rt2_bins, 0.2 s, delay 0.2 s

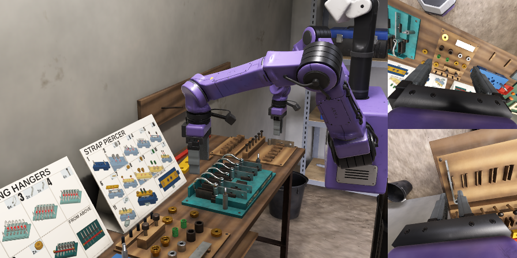R 330 -592 69, 0 0 -100, 20 98 0, 26. L 479 284 261, 0 0 -100, 0 100 0, 94. Base. Camera 177 1411 759, 26 -91 -32, -96 -26 -2

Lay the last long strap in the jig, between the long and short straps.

0 128 128 114 128 128 128 184 128 128 128 128 128 128 0 128 128 128
